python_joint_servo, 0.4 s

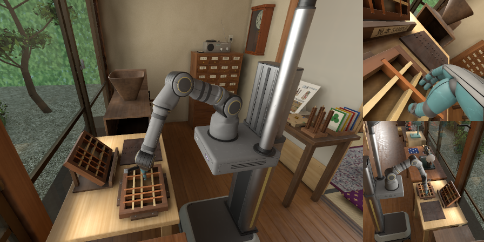R joints -11 58 9 99 123 -56 -25, 447 11 30, 0 -4 -100, -3 -100 4, 41, tips 13 13 104, 18 66 106, 3 66 105. Torso joints 567. Base. Camera 424 675 649, -20 -87 -45, -98 21 2
arm.servo_j([-0.185, 1.004, 0.151, 1.721, 2.142, -0.981, -0.442])
arm.gripper.move(0.041)
arm.move_thumb(0.013, 0.013, 0.104)
arm.move_index(0.018, 0.066, 0.106)
arm.move_middle(0.003, 0.066, 0.105)
torso.move(0.567)
base.move(0.000, 0.000, 0.000)

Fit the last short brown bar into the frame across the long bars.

arm.servo_j([-0.129, 0.777, 0.137, 1.898, 2.035, -0.941, -0.577])
arm.gripper.move(0.040)
arm.move_index(0.018, 0.066, 0.105)
